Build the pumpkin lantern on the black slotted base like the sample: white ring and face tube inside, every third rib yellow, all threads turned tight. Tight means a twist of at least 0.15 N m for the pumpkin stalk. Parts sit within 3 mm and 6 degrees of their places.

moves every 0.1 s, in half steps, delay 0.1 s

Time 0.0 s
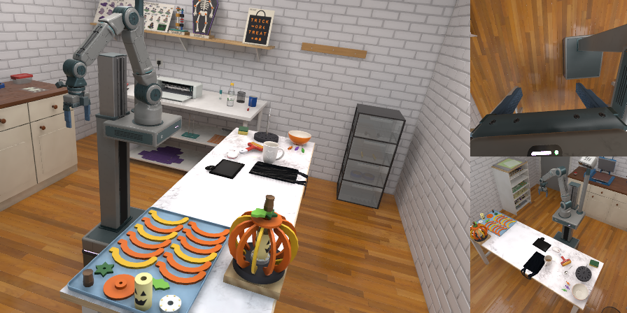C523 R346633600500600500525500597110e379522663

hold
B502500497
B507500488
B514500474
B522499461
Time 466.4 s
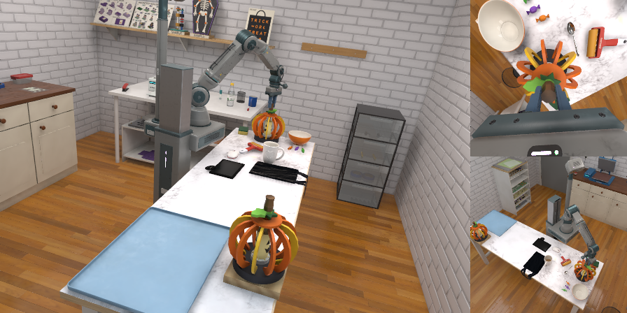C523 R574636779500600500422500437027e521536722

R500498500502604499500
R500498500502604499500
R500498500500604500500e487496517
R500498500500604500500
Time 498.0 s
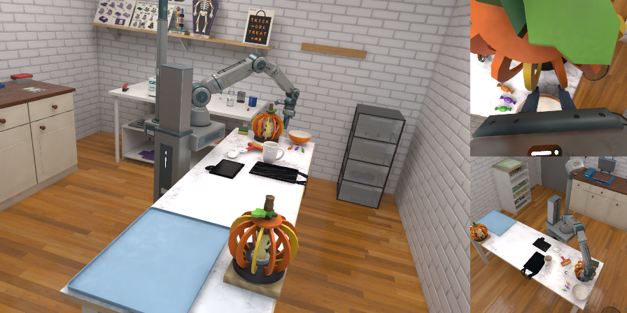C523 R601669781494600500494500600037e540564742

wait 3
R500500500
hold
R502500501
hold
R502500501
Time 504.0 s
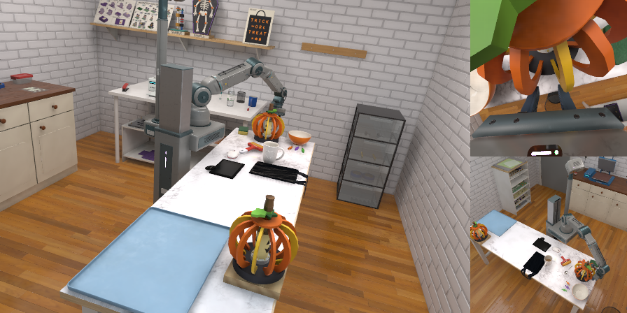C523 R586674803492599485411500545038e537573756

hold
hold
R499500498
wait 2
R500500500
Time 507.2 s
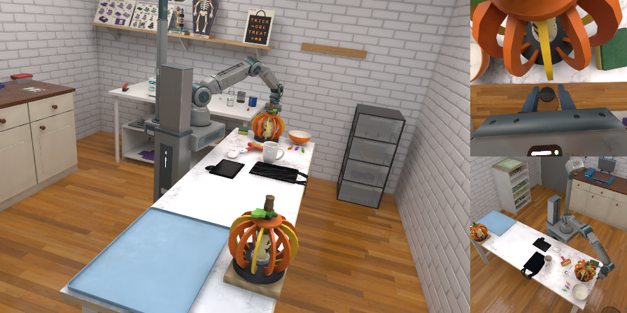C523 R581670812496599483402500520038e535573760

R460500518500464500500
R459500511500464500500
R459500505500464500500
R460502495500464500500
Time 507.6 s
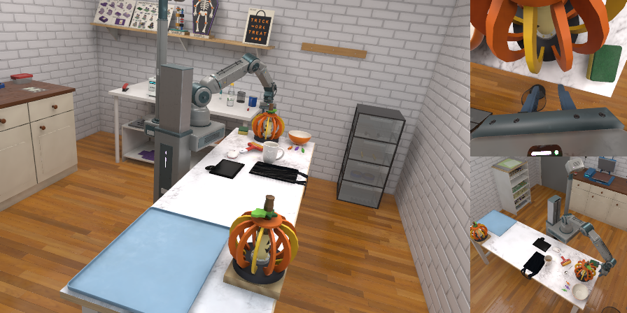C523 R572670815501599483400500492038e531568760

R460504487500464500500
R465504478498464499500
R468506472498466499500
R473508472500466500500
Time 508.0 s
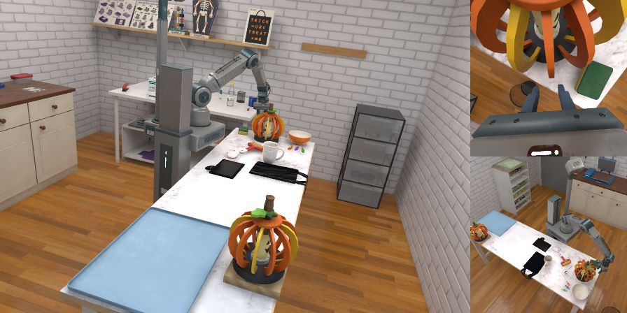C523 R564671811506598483406500465038e528562758

R475510470500468500500
R477514473500476500500
R479516478500484500500
R487510486
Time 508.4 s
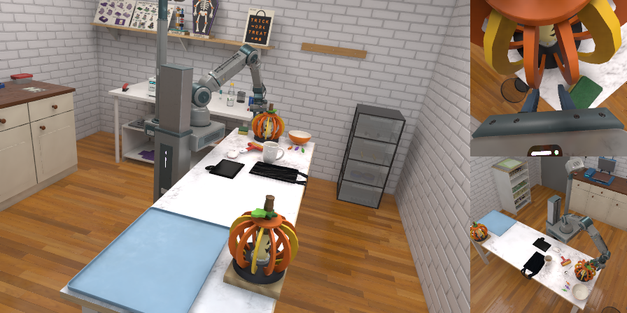C523 R558674805510598485415501447038e527556754

hold
hold
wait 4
R503498490
R506498485
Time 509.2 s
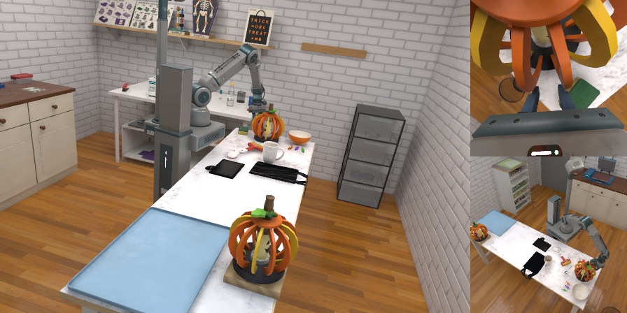C523 R557674804510598486416500445038e526555754

R508498486499498502500
R507500490
R504500495500500500500
hold
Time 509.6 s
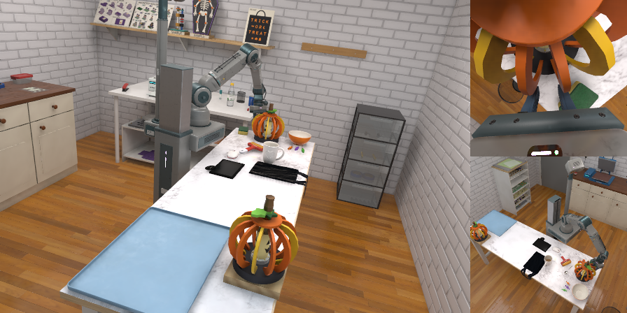C523 R559674802509598485417500444038e527555752

hold
hold
R501500498
R501500496
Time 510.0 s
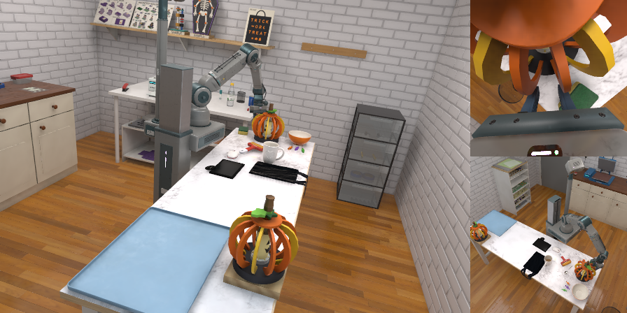C523 R559674801510598486417500445038e527555752

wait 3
R500500500
hold
hold
R499500502
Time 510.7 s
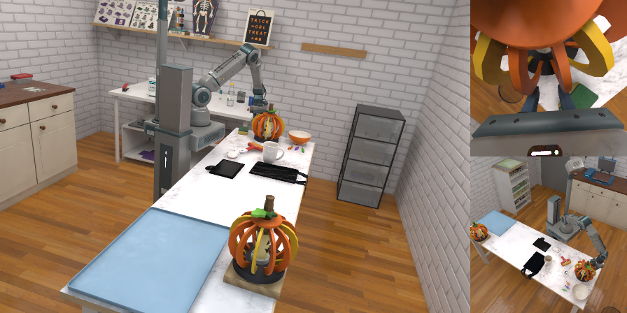C523 R559674801510598485417500445038e527555752

hold
R499500502
hold
R498500501
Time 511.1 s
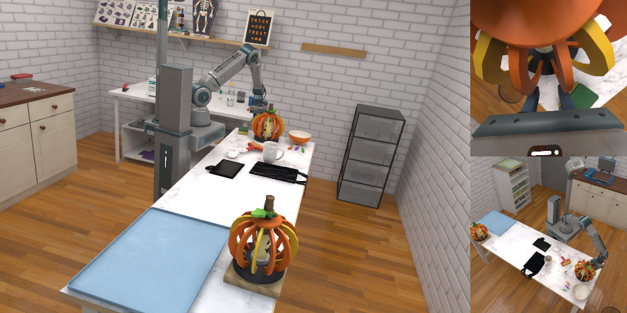C523 R559674802510598485417500445038e527555752

hold
R499500502
R499498502
R499500502
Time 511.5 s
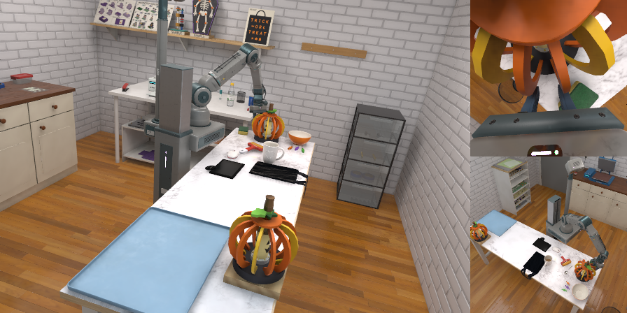C523 R559674802510598485417500445038e527555752

R498500501
R498500501
hold
R499500502
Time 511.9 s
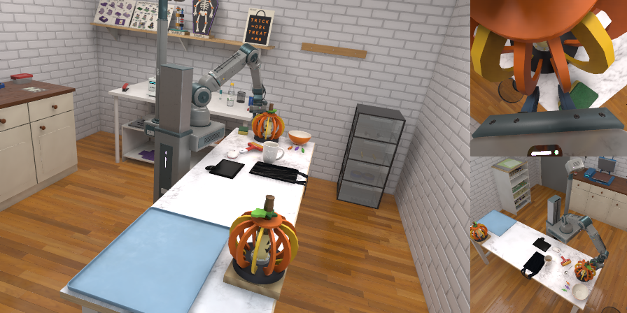C523 R558674802510598485417500445038e527555753

R499500502
R499500504
R498500508
R495500511
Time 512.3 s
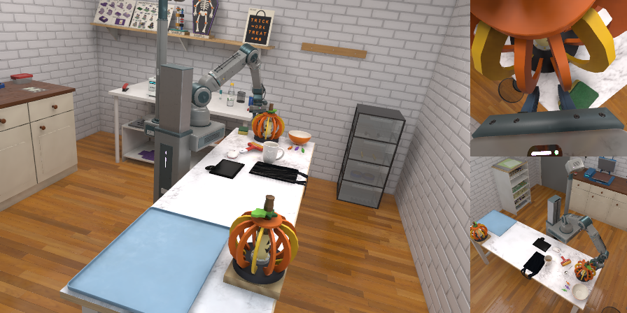C523 R558674803510598485417500445038e527555753

R489494503500494500500
R483486495500486500500
R476480491500476500500
R467482493500468500500
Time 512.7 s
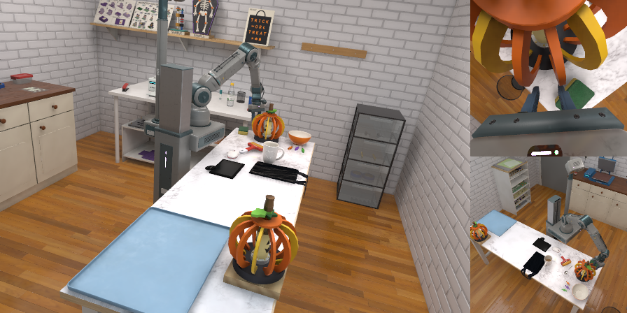C523 R555672803511598486421500439038e525553753

R461488491500464500500
R461494485500464500500e488476482
R462498479500464500500e491478481
R466500474500464500500
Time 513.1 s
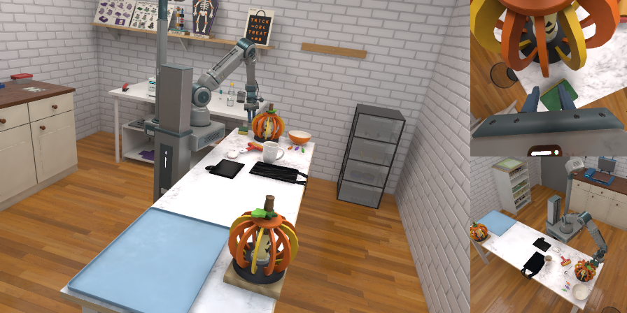C523 R547670800514598490440500420038e522548750

R469500470500464500500
R474500466498466499500
R484502462498466501500
R493504459499464502500
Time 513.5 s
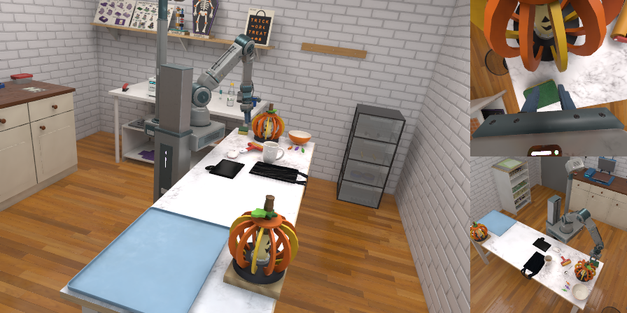C523 R541670793517598493463500407038e519543745

R502506457500464500500
R508506458500464500500
R511508462500466500500
R515510463500468500500
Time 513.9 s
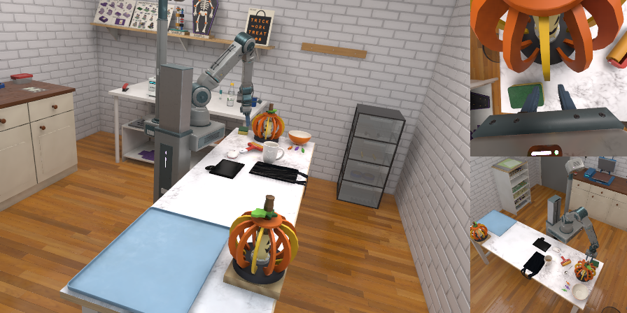C523 R541671785517598498490500401038e519540739

R514514465500476500500
R511514470500484500500
R505510483
hold
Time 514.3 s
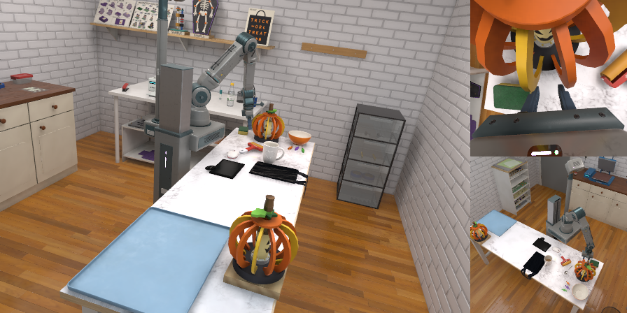C523 R544674778517598501506500400038e521539735

hold
hold
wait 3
R506498500
R515498500
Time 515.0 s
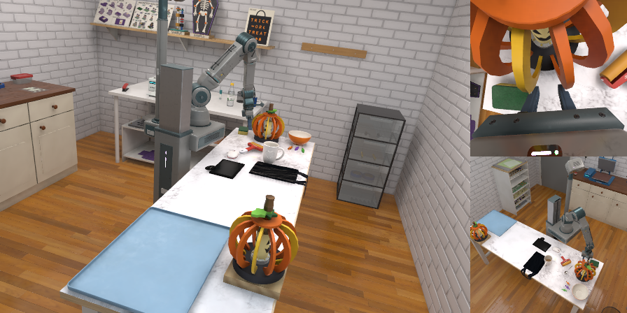C523 R544674778517598501506500400038e521540735

R515498498
R511500499
R506500502
hold
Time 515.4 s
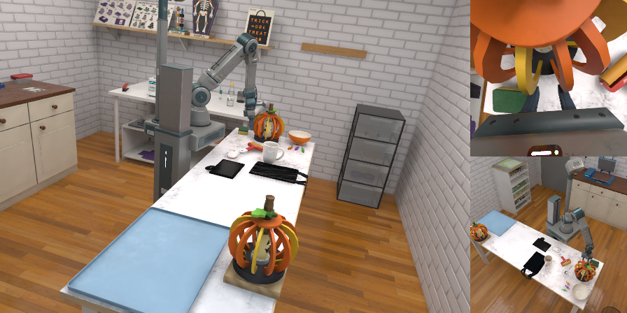C523 R547674777517598501506500400038e522540734

R502500501
hold
hold
R500500500
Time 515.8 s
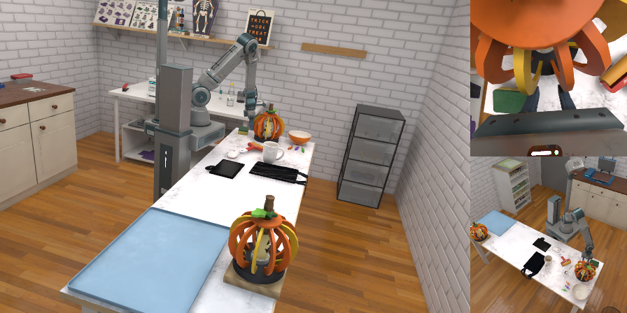C523 R547674778517598501506500400038e523540734

hold
R498500499
hold
R498500499
R498500499
hold
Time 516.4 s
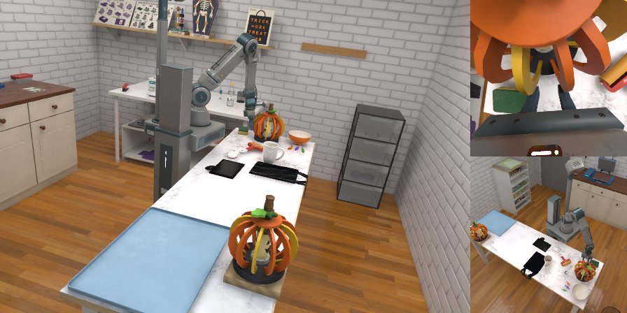C523 R547674777517598501506500400038e522540734

R498500501
hold
R498500499
R498500499
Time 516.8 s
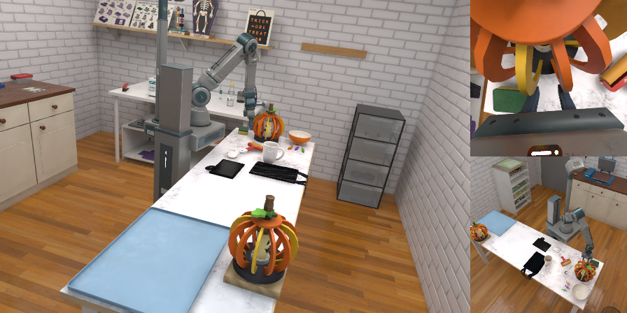C523 R546674778517598501506500400038e522540734

R498500499
R498500499
R498500499
R498500499
R498500499
R496500499
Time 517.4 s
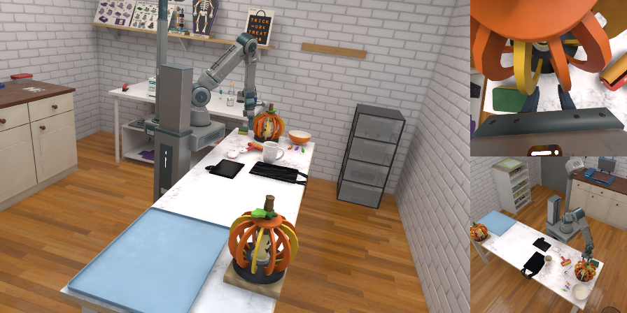C523 R546674777517598501506500400038e522540734

hold
R494500500
R491502502
R494502500
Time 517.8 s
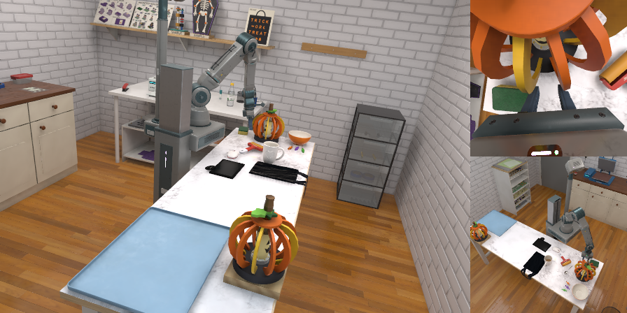C523 R545674777517598501506500400038e522540734

hold
hold
hold
R485486500
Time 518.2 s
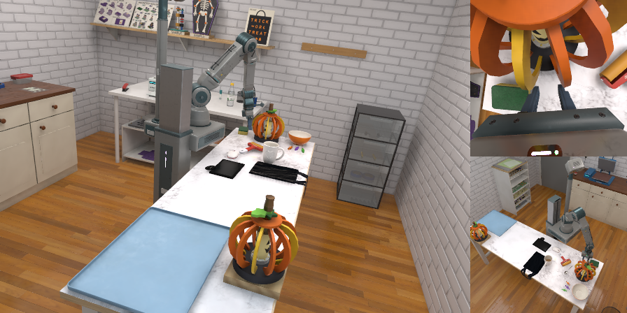C523 R544674777517598501506500400038e521540735

R471466500
R468438503499500496500
R476414504500500494500
R492402506500500494500
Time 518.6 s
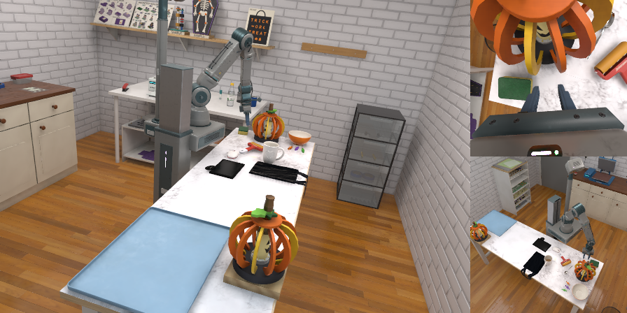C523 R539665778520598501506500400038e515534732

R509400505500500494500e446460447
R527402506500500494500
R541406503500500494500
R549410503502500494500
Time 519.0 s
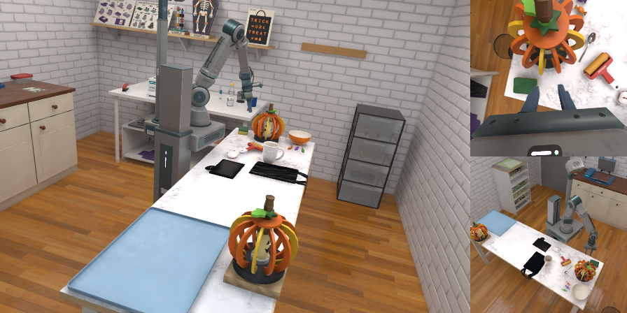C523 R542643779525597501506500400038e502525722

R557412504502500494540
R561414505500500494540
R561416505500500494540
R559420504500500494533
